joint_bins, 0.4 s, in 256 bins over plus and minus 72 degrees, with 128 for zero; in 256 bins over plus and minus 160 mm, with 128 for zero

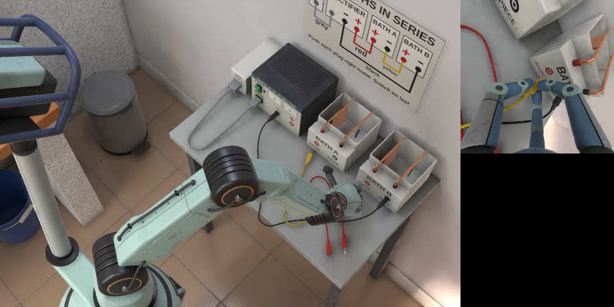R joints 28 37 102 -69 -26 108, 601 -237 897, 72 2 -69, 37 -86 36, 9, tips 0 -15 145, 7 4 143, -12 7 146. Torso joints 255. Base. Camera -132 -551 2391, 33 39 -86, 71 -70 -4

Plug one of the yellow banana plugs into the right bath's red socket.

127 128 126 126 129 131 0 128 128 128 128 128 128 128 128 128 128 128 128 128
